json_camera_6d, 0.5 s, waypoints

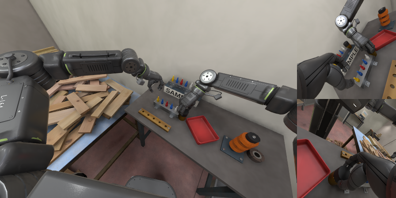R 200 67 545, 0 68 73, -90 33 -30, 36, tips 12 14 104, 20 63 105, 5 63 105, -8 33 53, -17 33 48. L 36 -51 512, 7 65 75, -91 36 -22, 27, tips 13 -19 104, 20 -59 105, 6 -59 105, -8 -34 56, -18 -33 50. Base. Camera 513, 0 -68 -73
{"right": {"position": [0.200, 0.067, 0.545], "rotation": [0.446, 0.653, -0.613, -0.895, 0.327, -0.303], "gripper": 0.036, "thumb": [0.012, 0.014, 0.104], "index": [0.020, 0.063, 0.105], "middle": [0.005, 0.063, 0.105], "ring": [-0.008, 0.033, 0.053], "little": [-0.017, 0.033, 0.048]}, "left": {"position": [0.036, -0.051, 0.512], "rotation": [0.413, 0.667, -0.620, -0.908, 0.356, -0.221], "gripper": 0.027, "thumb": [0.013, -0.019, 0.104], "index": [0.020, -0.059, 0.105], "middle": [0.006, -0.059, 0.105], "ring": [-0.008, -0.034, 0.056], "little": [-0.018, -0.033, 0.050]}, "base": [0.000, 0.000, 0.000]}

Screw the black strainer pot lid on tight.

{"right": {"position": [0.199, 0.067, 0.545], "rotation": [-0.330, 0.694, -0.640, -0.944, -0.236, 0.231], "gripper": 0.021, "thumb": [0.015, 0.032, 0.100], "index": [0.019, 0.052, 0.103], "middle": [0.005, 0.053, 0.102], "ring": [-0.008, 0.033, 0.049], "little": [-0.018, 0.033, 0.044]}, "left": {"position": [0.036, -0.051, 0.512], "rotation": [0.413, 0.667, -0.620, -0.908, 0.356, -0.222], "gripper": 0.027, "thumb": [0.013, -0.019, 0.104], "index": [0.020, -0.059, 0.105], "middle": [0.006, -0.059, 0.105], "ring": [-0.008, -0.034, 0.056], "little": [-0.017, -0.033, 0.049]}, "base": [0.000, 0.000, 0.000]}
